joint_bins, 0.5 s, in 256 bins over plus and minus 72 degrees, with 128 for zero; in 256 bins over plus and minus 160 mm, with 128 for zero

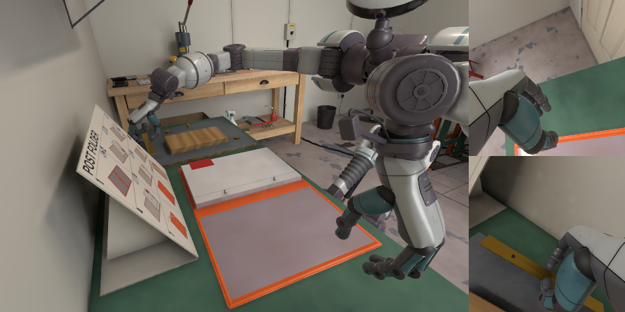R joints 132 68 -102 91 -110 52 -142, 845 -498 46, 1 0 -100, 99 -11 1, 7, tips 24 37 134, 26 75 136, 9 54 81. L joints 131 63 -89 110 85 -101 143, 705 334 109, 10 -43 -90, 7 -90 44, 41, tips 22 -28 153, 30 -88 154, 6 -89 154. Torso joints 289. Base. Camera 1020 471 434, -46 -76 -46, -84 54 -5

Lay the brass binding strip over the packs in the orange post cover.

131 128 128 135 118 140 151 0 128 128 128 128 128 128 127 129 127 128 128 128 128 128 128 128 87 128 128 128 128 128 128 128 128 128 128 128 128 128
